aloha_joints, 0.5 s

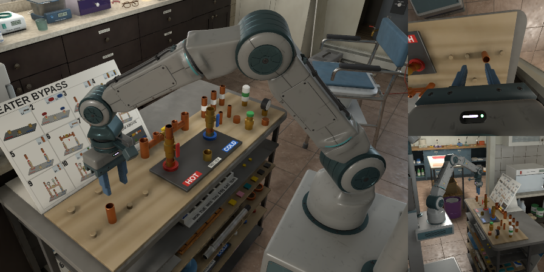R joints -41 35 -16 87 10 59 29, 546 285 116, 0 0 -100, 11 99 0, 42. Torso joints 430. Base. Camera 55 705 696, 41 -71 -58, -86 -51 2
[-0.718, 0.617, -0.274, 1.523, 0.181, 1.030, 0.505, 0.38, 0.430, 0.000, 0.000, 0.000]

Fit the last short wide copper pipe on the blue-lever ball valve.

[-0.742, 0.689, -0.257, 1.480, 0.193, 0.997, 0.543, 0.38, 0.430, 0.000, 0.000, 0.000]
